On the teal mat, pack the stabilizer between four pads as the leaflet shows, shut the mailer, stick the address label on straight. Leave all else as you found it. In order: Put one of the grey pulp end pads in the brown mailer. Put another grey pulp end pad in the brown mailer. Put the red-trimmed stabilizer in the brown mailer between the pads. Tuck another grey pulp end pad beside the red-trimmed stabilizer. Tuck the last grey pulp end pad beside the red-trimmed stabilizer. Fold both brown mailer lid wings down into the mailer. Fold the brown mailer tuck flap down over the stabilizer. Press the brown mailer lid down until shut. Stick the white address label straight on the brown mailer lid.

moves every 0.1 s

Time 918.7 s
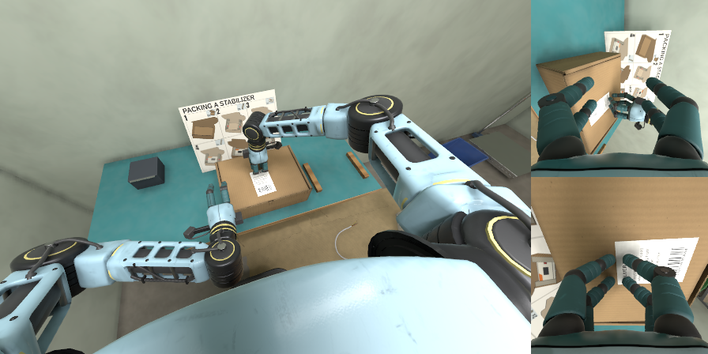C557 R492648355500600501531501405008t519488632i519512632m481511632r481486633e556563324 L464620309475548584486412546068t519543631i519458631m481458632r481542631e406592258 E482557

R500507486r500504498 L446493493
R502509489 L445493494
R505508488 L454494494
R507506483r500501500 L470496495
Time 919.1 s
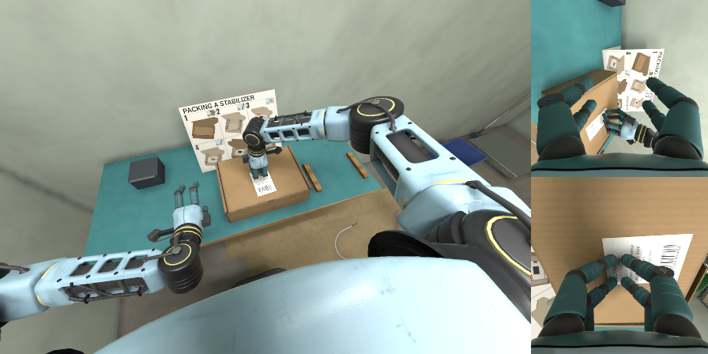C557 R492649352500600501531502405004t519489631i519509631m481509631r481489631e557563324 L446618306475548584486412546069t519543631i519458631m481457632r481542631e389582245 E482557

R509505479i500501500m500501500 L487498497
R510505477m500502500
R510505478
R510505477i500502500m500502500e507497500 L501500500
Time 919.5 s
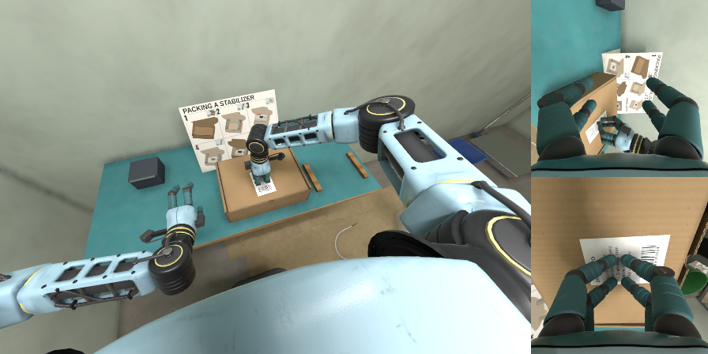C557 R494650345499600502531502405004t519489631i519510631m481510631r481489631e562563324 L444617306475548584486412546069t519543631i519458631m481457632r481542631e386580242 E482557

R509505476
R509505476 L501500500
R510504476t500501500i500499500m500499500r500502500
R510504477t500505498i500491497m500491497r500509497
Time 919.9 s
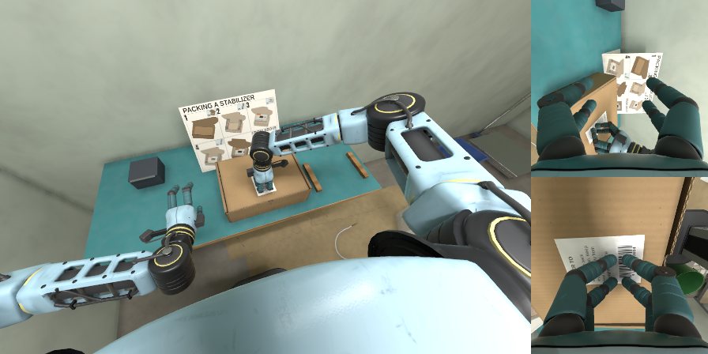C557 R497650337499600502531502405005t519489631i519510631m481510631r481490631e566561324 L444617306475548584486412546069t519543631i519458631m481457632r481542631e386580242 E482557

R512504482t500510496i500484493m500484493r500516493
R514504491t500512495i500482491m500482491r500517491
R514502500t500507497i500490495m500489494r500511494
R512502508t500504499i500494497m500493497r500507497
